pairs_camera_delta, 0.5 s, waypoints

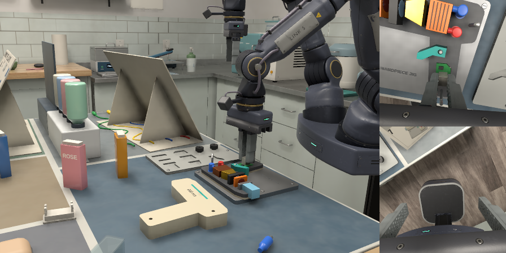R 140 -223 1204, -2 97 26, -5 -26 96, 110. L 140 73 899, -2 97 26, -59 -22 78, 13. Base. Camera 1195, 2 -97 -26

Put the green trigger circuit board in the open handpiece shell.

R: position x=+0 y=+0 z=+0 | L: position x=+0 y=+7 z=+2 grip=+10 | base forward=+0 left=+0 turn_left=+0.0
